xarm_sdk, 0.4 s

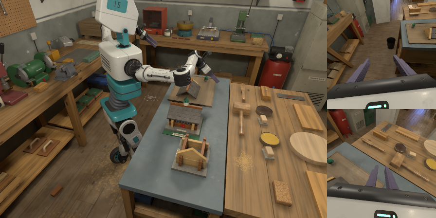R 569 -403 208, 65 -26 -72, -37 -93 -1, 24. L 595 470 206, 64 -44 -62, -57 -82 0, 89. Base. Camera -438 -1276 881, 44 68 -59, 84 -54 1
right.set_servo_cartesian([568.5, -402.8, 208.2, -179.6, -44.4, -22.2])
right.set_gripper_position(162)
left.set_servo_cartesian([594.6, 469.9, 206.4, -179.8, -51.5, -34.8])
left.set_gripper_position(589)
base.move(0.0, 0.0, 0.0)

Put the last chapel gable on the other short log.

right.set_servo_cartesian([574.7, -310.0, 192.0, -179.5, -43.6, -29.7])
left.set_servo_cartesian([594.7, 470.0, 206.2, -179.9, -51.6, -34.7])
